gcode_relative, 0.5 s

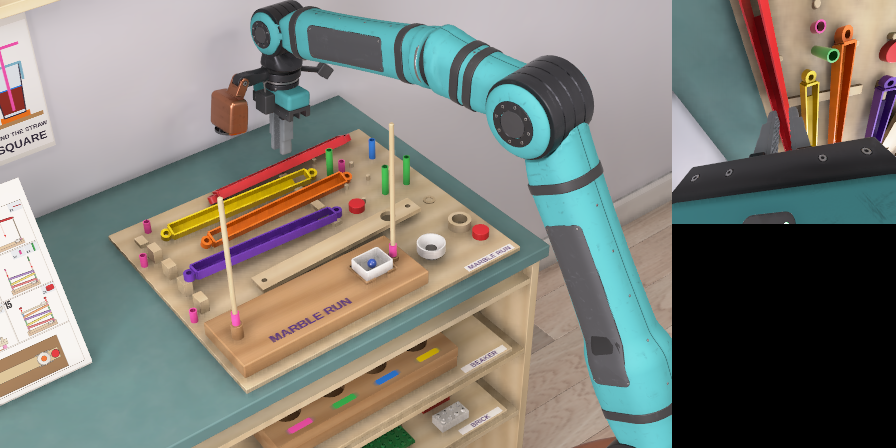R 869 98 74, -5 12 -99, -100 1 5, 15. Camera -530 1051 1209, 63 -48 -62, -63 -77 -4

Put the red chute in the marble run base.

G91 G1 X-2.1 Y0.9 Z-28.8 A0.3 B-0.3 C0.0 S15.2
